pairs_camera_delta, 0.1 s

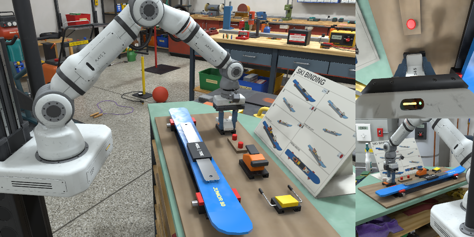R 194 27 1161, 0 92 40, -98 7 -16, 40. Camera 1411, 0 -92 -40

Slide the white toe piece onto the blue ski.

position x=-1 y=-14 z=-11 grip=-10
